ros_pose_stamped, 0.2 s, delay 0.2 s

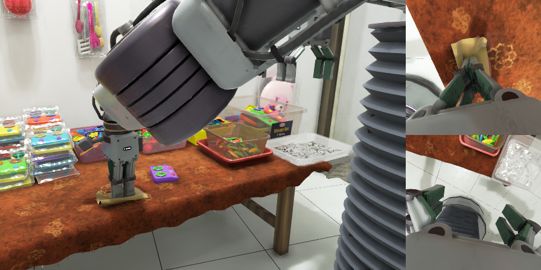R 506 -21 630, 0 0 -100, 0 -100 0, 112. L 644 394 378, 1 0 -100, 99 11 1, 0. Camera -24 567 724, 83 -48 -30, -50 -87 1
right_pose: {position: {x: 0.5064, y: -0.0214, z: 0.6297}, orientation: {x: 1.000, y: 0.000, z: -0.001, w: 0.001}}
right_gripper: {position: 0.1119}
left_pose: {position: {x: 0.6442, y: 0.3939, z: 0.3781}, orientation: {x: 0.666, y: 0.746, z: 0.004, w: 0.001}}
left_gripper: {position: 0.0000}

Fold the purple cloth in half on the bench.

right_pose: {position: {x: 0.5064, y: -0.0212, z: 0.6297}, orientation: {x: 1.000, y: 0.000, z: -0.001, w: 0.000}}
left_pose: {position: {x: 0.6426, y: 0.3944, z: 0.3862}, orientation: {x: 0.665, y: 0.746, z: 0.002, w: 0.000}}
left_gripper: {position: 0.0004}
